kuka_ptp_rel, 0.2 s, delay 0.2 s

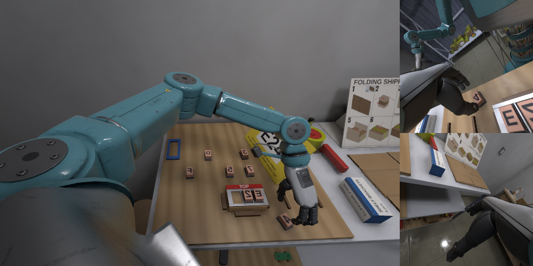R joints 20 36 -8 115 29 -85 20, 487 -317 83, 0 0 -100, 100 0 0, 96, tips 15 -12 123, 21 106 124, 4 106 125. L joints 88 33 -99 90 118 -58 -67, 436 72 94, 1 0 -100, 36 93 0, 47, tips 15 -16 124, 21 -78 126, 4 -78 125. Torso joints 350. Base. Head 49 41. Camera 109 63 554, 49 58 -65, 76 -65 0

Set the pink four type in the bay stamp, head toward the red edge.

R: PTP_REL {A1 0.02, A2 -0.01, A3 -0.01, A4 -0.05, A5 0.00, A6 0.02, A7 -0.01}
L: PTP_REL {A1 -1.09, A2 -0.51, A3 -0.14, A4 -1.04, A5 -0.50, A6 0.44, A7 -0.26}
L: GRIP(47.2)
